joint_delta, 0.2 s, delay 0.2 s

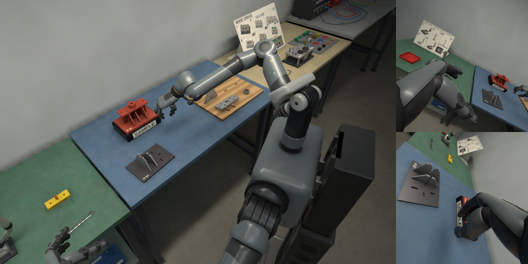R joints 108 76 -112 112 80 -33 21, 641 -187 134, 17 -15 -97, 75 66 3, 25, tips 17 26 124, 25 67 125, 6 67 125, -13 40 66. L joints 7 64 44 76 -76 95 -158, 459 484 307, 12 -85 -50, -98 -19 9, 96, tips 17 13 122, 29 -106 123, 6 -107 125, -18 -107 121. Torso joints 616. Base. Camera 49 585 954, 34 -62 -70, -90 -44 -4

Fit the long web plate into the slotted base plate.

R493588486462590477483499t500500500i500500500m500500500r500501499 B500500500
